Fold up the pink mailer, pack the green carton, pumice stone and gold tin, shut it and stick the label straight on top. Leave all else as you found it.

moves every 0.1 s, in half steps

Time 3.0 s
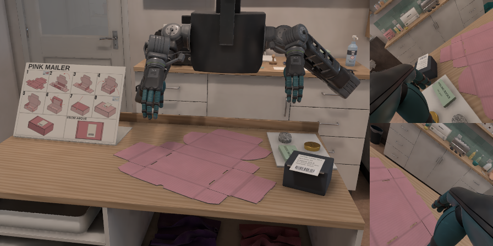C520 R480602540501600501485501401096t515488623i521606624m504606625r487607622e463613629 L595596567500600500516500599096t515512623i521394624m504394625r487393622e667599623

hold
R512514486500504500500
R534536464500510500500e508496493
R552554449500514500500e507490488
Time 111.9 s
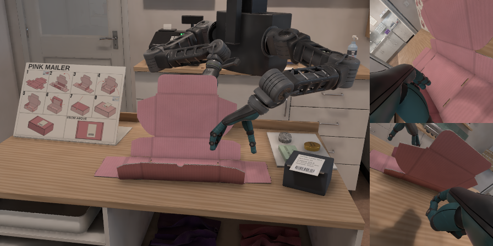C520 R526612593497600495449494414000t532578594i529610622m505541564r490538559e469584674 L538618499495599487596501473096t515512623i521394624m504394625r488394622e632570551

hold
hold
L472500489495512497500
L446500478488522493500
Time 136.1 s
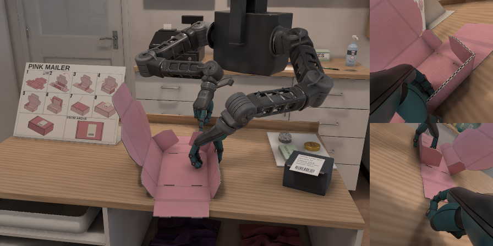C520 R523636600503600504451505413000t532578594i529610621m505541564r490538559e458588673 L520639516503600499597497475038t515481625i522428624m504428624r488425622e614587558

Li498495502
Lm499495502
Li498494501m500496501
R500498500 Li498493501
Li498493501m500496501
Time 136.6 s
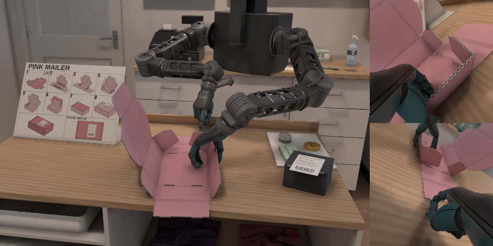C520 R523636600503600504451505413000t532578594i529610621m505541564r490538559e458588673 L520639516503600499597497474039t515481625i522428625m504425625r488425622e614588558

Li498492502
hold
L506524501i498492501m500497502
Li498491501
R499506502
R498512503 Li498491501m500499502
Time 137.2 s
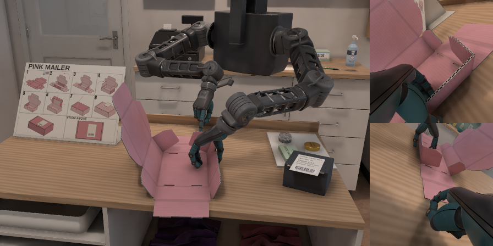C520 R523637600503600504451505413000t532578594i529610621m505541564r490538559e458588673 L520639516503600499597497474040t515481625i521427625m504424625r488425622e614588558

R498514503 Lm500499501
Li498490501
Lm500499501
Li499490500
Lm500500501
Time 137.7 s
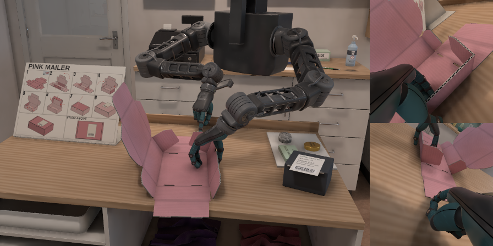C520 R523638600503600504451505413000t532578594i529610621m505541564r490538559e458589674 L520639516503600499597497474041t515481625i520426625m504424625r488425622e615588558

R501502503
R501504503 Li500492501
R501506503
R499508502 Li501492501m499500501
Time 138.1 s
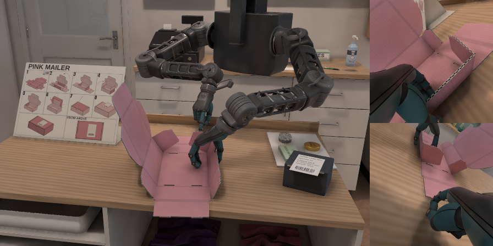C520 R523638600503600504451505413000t532578594i529610621m505541564r490538559e459589674 L520639516503600499597497475041t515481625i520425625m505425625r488425622e615588558

R501508503 Lm499501501
R501508503
R501508503 Li501493501
R501508503
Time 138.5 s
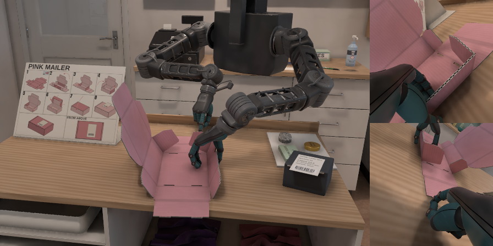C520 R523640600503600504451505413000t532578594i529610621m505541564r490538559e459590674 L520639516503600499597497475041t515481625i520425625m504425625r488425622e615588558

R501500503 L501502503500500500500
Lm499501501
R501500503 Li501495501
Li500502500
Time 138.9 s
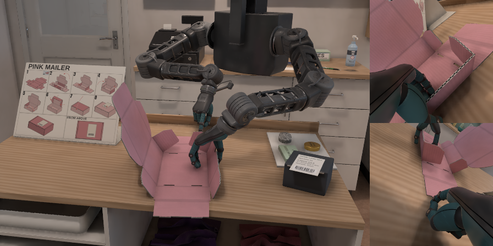C520 R523640600503600504451505413000t532578594i529610621m505541564r490538559e459590674 L520639516502600499597498475043t515481625i521420626m503426626r488425622e615588558

Li500503500
Ri499500500 Li500504500
Li500505500m501499500
R500502500 Li500506500
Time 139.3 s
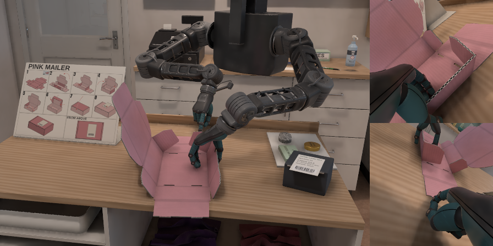C520 R523640600503600504451505413000t532578594i528610621m505541564r490538559e459590674 L519639516502600499597498475042t515481625i521422626m504426626r488425622e614588558

R501504498 Li500506499m501499499
R500504496 Lm500500499
R500504496 Li500504499
R499502493i501500501
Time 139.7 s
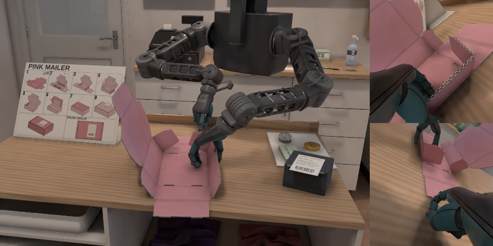C520 R523640599503600504451505413000t532578594i528610621m505541564r490538559e459590674 L519639516502600499597497475040t515481625i521426625m504426625r488425622e614588558

hold
R501502494
R501504494i501498500
R501504494i501498500 Li499501500
